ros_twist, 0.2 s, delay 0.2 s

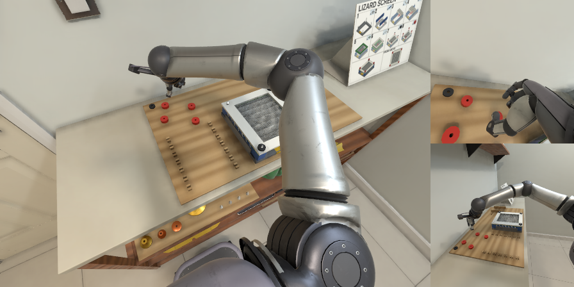R 635 -132 994, 13 16 -98, 75 -67 -1, 20, tips 14 17 91, 14 62 91, 5 37 62, -8 34 55. Base. Head -27 56. Camera 115 -34 1416, 51 -25 -83, -45 -89 0

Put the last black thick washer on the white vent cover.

twist: {linear: {x: 0.085, y: 0.099, z: -0.078}, angular: {x: 0.07, y: -0.01, z: 0.03}}
gripper: {position: 0.020}
thumb: {thumb_x: 0.000, thumb_y: 0.000, thumb_z: 0.000}
index: {index_x: 0.000, index_y: 0.000, index_z: 0.000}
middle: {middle_x: 0.000, middle_y: 0.000, middle_z: 0.000}
ring: {ring_x: 0.000, ring_y: 0.000, ring_z: 0.000}
cmd_vel: {linear: {x: 0.000, y: 0.000}, angular: {z: 0.00}}
head: {pan: 0.00, tilt: 0.00}
